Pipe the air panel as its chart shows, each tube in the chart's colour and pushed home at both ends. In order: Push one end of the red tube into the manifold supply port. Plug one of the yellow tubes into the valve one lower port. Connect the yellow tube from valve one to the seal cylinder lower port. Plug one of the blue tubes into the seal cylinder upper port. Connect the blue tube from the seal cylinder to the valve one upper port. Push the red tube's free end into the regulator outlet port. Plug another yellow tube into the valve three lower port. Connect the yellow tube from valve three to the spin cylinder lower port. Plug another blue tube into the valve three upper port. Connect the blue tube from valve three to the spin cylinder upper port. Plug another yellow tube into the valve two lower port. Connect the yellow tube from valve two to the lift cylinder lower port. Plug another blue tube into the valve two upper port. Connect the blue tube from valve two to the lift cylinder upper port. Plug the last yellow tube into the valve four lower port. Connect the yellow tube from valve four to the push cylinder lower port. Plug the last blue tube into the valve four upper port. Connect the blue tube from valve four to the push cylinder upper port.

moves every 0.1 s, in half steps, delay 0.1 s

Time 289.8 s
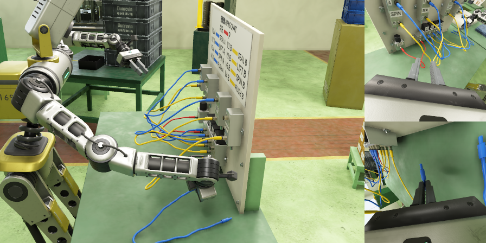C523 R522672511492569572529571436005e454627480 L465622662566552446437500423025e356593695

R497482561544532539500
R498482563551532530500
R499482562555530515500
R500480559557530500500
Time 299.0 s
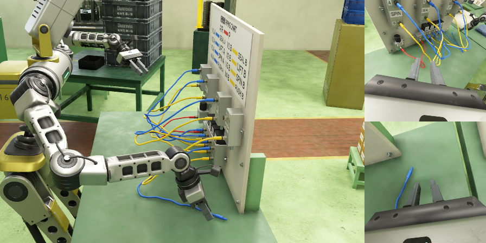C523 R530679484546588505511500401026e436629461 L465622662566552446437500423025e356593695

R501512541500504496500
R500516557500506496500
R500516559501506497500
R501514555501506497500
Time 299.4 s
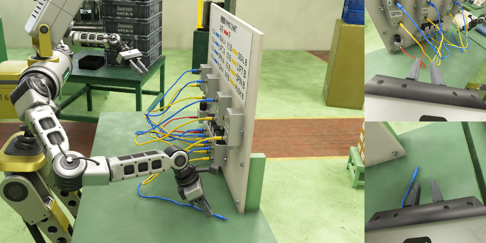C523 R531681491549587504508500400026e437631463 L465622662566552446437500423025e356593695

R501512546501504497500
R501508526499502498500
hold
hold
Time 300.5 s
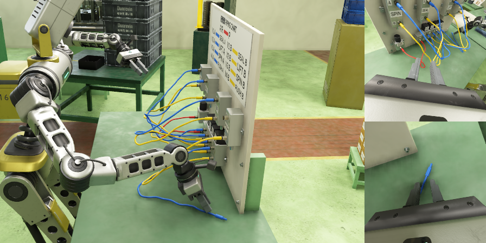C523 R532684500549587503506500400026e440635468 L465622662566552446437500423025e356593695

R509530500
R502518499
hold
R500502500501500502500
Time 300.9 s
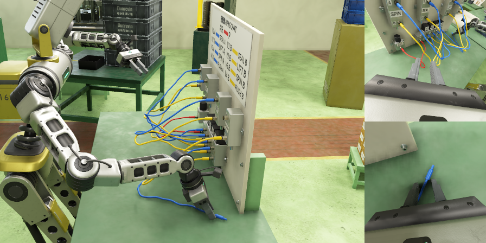C523 R534690501547588505510500400033e442636471 L465622662566552446437500423025e356593695

hold
R500502500500500500467
hold
hold
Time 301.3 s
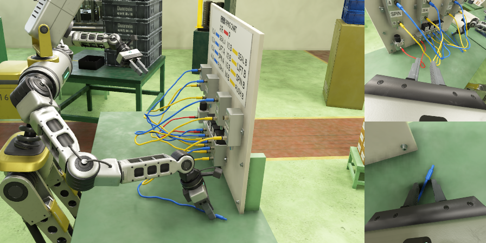C523 R534690500547588505510500400021e442636471 L465622662566552446437500423025e356593695

hold
hold
hold
hold
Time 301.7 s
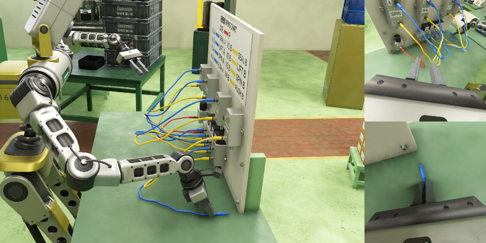C523 R534690501547588505510500400005e442636471 L465622662566552446437500423025e356593695

hold
hold
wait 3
R494476501
R487448501
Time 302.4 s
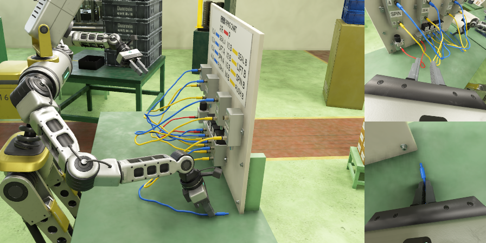C523 R534690501547588505510500400005e442636471 L465622662566552446437500423025e356593695

R483418497
R477402497
R473392499
R473392499
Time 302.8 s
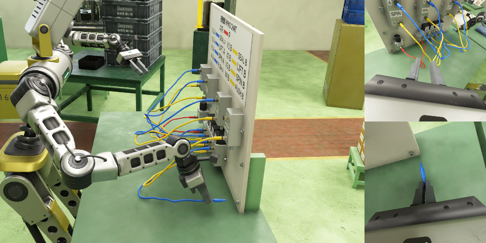C523 R530674500547588505510500400005e440631465 L465622662566552446437500423025e356593695

R473392499
R475396503
R480400509
R483406516
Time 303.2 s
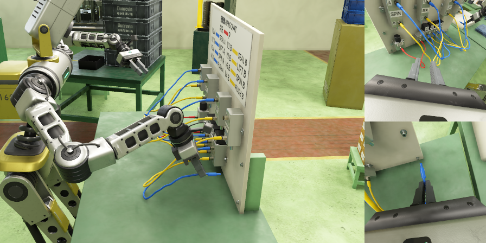C523 R525651501547588505510500400005e440623461 L465622662566552446437500423025e356593695

R487414524
R492422530
R497430537
R498438540
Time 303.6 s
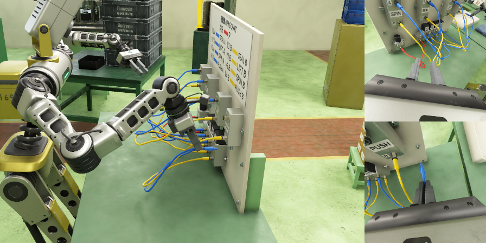C523 R522631505547588505510500400005e445617464 L465622662566552446437500423025e356593695

R502448543
R505454546
R507462545
R507470539e521472523
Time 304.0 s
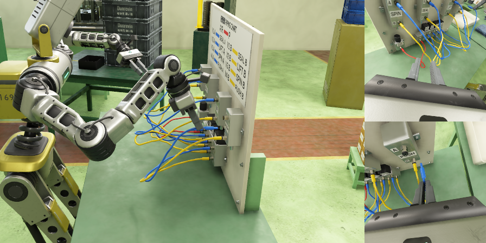C523 R522619515547588505510500400005e453612471 L465622662566552446437500423025e356593695

R504482523e512476512
hold
hold
hold
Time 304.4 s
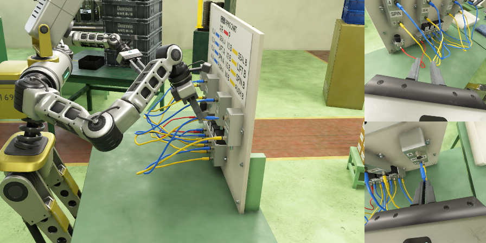C523 R523615520547588505510500400005e456608474 L465622662566552446437500423025e356593695

hold
R500500500
hold
hold
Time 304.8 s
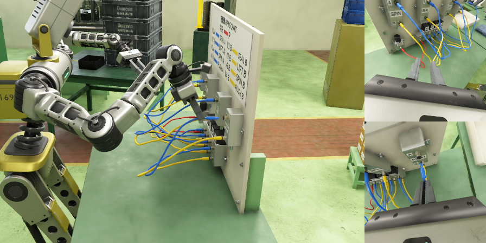C523 R523615520547588505510500400005e456608474 L465622662566552446437500423025e356593695

hold
hold
R509500500500498500500
R519500503500496500500
R519500503
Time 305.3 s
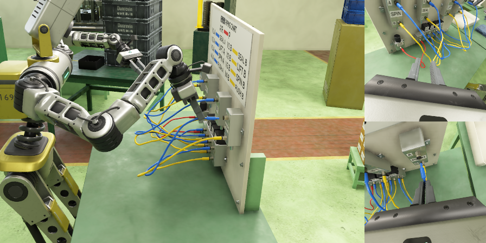C523 R524615520547588505510500401005e456608475 L465622662566552446437500423025e356593695

R514498502
R514498502
R516500502
hold
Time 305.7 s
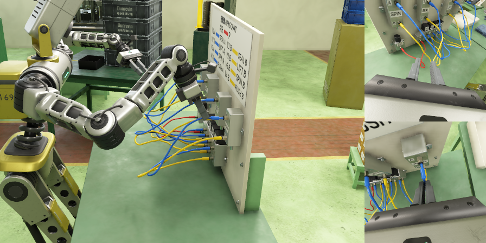C523 R527615521546588506512500401005e458607476 L465622662566552446437500423025e356593695

R513502501
hold
hold
hold
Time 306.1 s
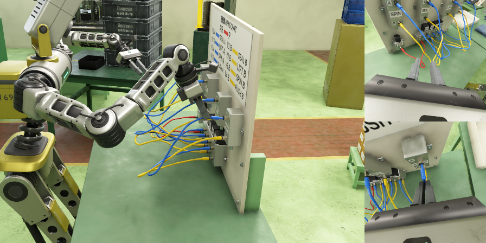C523 R527615521546589505512500401005e458606477 L465622662566551446437500423025e356593695

hold
hold
R497502499
R485502496
R485504496
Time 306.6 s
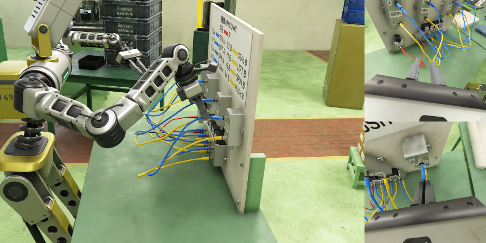C523 R526615521546589505512500401005e458607477 L465622662566551446437500423025e356593695

hold
hold
R501500502
R503500503
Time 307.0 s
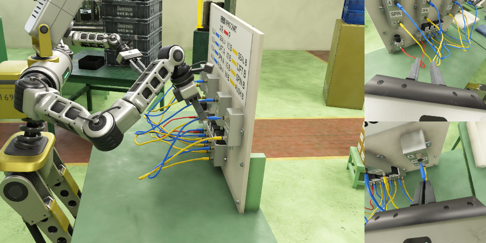C523 R525615520547588506512500401005e457607475 L465622662566552446437500423025e356593695

R505500502
R509500500
R513500501
R514500502
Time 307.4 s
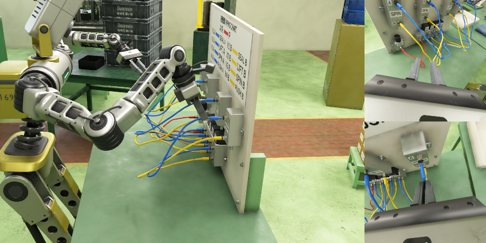C523 R526615521547588506512500401005e457607476 L465622662566552446437500423025e356593695

R514500502
R512498501
hold
hold
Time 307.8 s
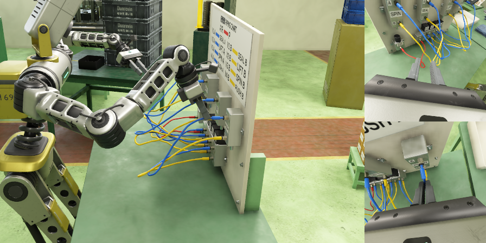C523 R528615521546589505512500401005e458607477 L465622662566552446437500423025e356593695

hold
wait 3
R515500500500500496500
R525500502502500495500
R532500503501502493500
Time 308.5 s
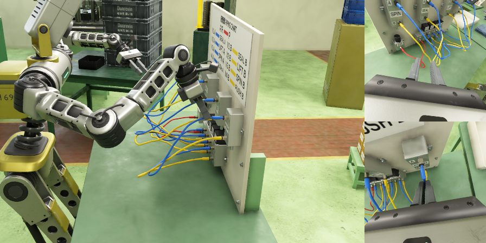C523 R528615521546588505512500401005e458606477 L465622662566551446437500423025e356593695

R537500503500502491500
R540500502502502490500
R541502503
hold
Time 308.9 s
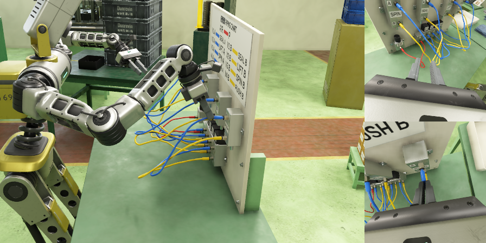C523 R530614521547588505511500401005e459606479 L464622662567551446437501423025e356593695

R530502504
hold
R528502505
R515504504501500493500
R501504502501500497500
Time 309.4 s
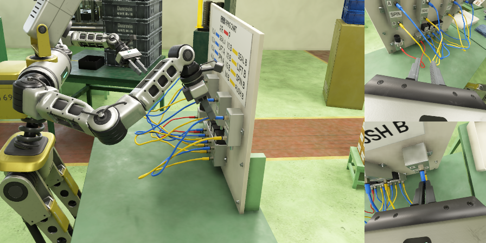C523 R531615521546588505511500401005e460605480 L464622662567551446437500423025e356593695

R494504501502498499500
R489502500500498500500
R492502501
hold
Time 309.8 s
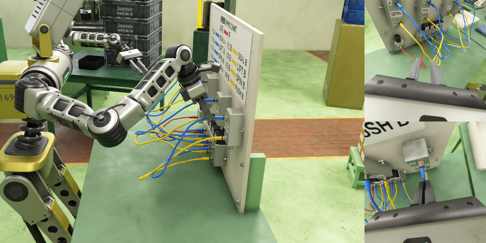C523 R529615521546588505512500401005e459606478 L465622662566552446437500423025e356593695

R500500500
R503500501500500500500
R503500501
hold
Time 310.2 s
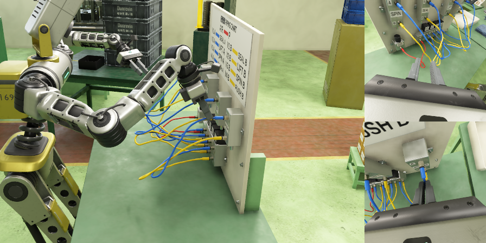C523 R529615521547588505512500401005e459606478 L465622662566552446437500423025e356593695

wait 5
R500500500500500500521 L483490510
L463476521
L446462531
R497496499 L438456537
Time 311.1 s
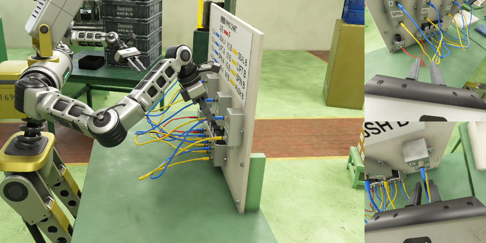C523 R529615521547588505512500401026e459606478 L461620664566552446437500423025e352593694

R487474499 L444462532
R472452495e494472487 L458472523
R451444485502492495500e477460458 L477486513
R435450472502484490500e451470430
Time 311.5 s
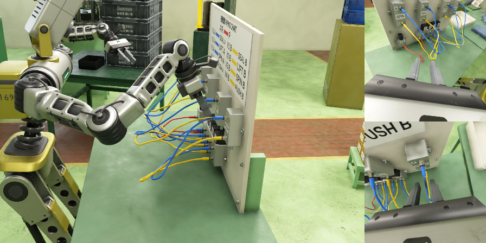C523 R526610521547588505512500401026e458603477 L450612671566552446437500423025e342593688

R419476457505472482500
R413506447507462477500
R414518445509460476500
R418516449510464478500
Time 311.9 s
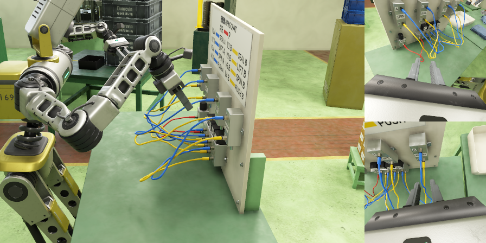C523 R510604512555581518531500405026e442602458 L449611672566552446437500423025e342593688

R421516457511466480500
R425514461511466482500
R427512460512466483500e327432477
R424512458514466483500e345450502
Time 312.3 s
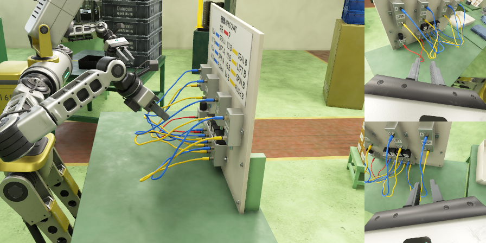C523 R493608503560570539555500416026e406597442 L449611672566552446437500423025e342593688

R419514451516466482500e360480515
R421514452517468484500e386498521
R434510462516472486500
R456506476511480491500
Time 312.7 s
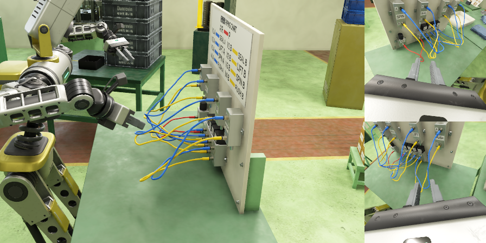C523 R476610493556556560573500432026e375591445 L449611672566552446437500423025e342593688

R481504491
R496502500500496500500
hold
hold
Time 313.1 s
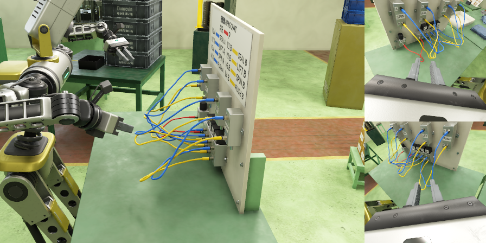C523 R470611490553551568579500439026e369593446 L449611672566552446437500423025e342593688

hold
hold
hold
hold
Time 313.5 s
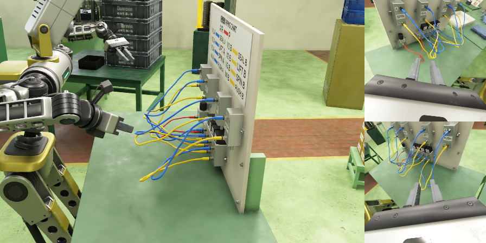C523 R470611490552551568579500439026e370593446 L449611672566552446437500423025e342593688

hold
hold
hold
hold
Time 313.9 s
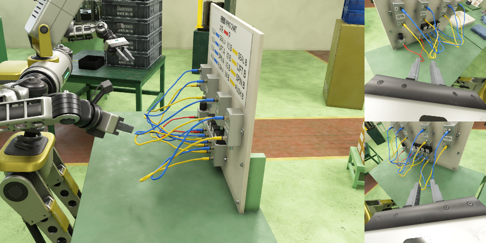C523 R470611490552551568579500439026e370593446 L449611672566552446437500423025e342593688

done
